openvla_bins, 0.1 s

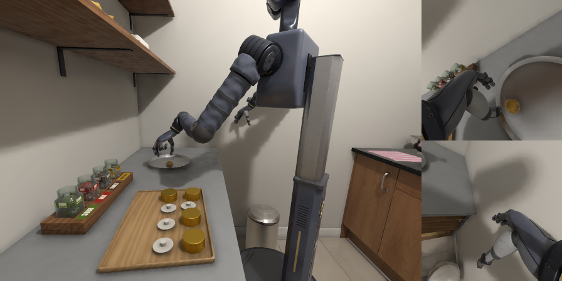R 232 -129 1393, -3 98 22, -78 -16 61, 96, tips 15 -12 123, 21 106 124, 4 106 125, -13 107 122, -28 104 102. L -254 71 1038, -3 98 22, 97 -3 26, 53, tips 15 -13 124, 24 -80 126, 6 -80 125, -10 -40 66, -21 -39 59. Base. Camera 395, 2 -98 -22

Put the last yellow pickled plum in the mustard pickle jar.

128 128 128 128 128 128 255 128 128 128 128 128 128 128 128 128 128 128 128 128 128 128 131 134 134 128 128 128 140 128 128 128 128 128 128 128 128 128 128 128 128 128 128 128 128 128 128
